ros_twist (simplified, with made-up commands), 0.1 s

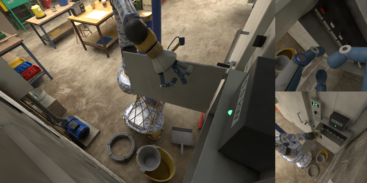R 300 449 1298, -9 68 -73, 92 34 21, 10, tips 0 0 147, 17 10 108, -16 10 109. Camera 675 542 1708, -48 -42 -77, -53 84 -13

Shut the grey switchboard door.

twist: {linear: {x: -0.091, y: -0.141, z: 0.145}, angular: {x: -0.10, y: -0.10, z: -0.40}}
gripper: {position: 0.010}
thumb: {thumb_x: 0.000, thumb_y: 0.000, thumb_z: 0.000}
index: {index_x: 0.000, index_y: 0.000, index_z: 0.000}
middle: {middle_x: 0.000, middle_y: 0.000, middle_z: 0.000}
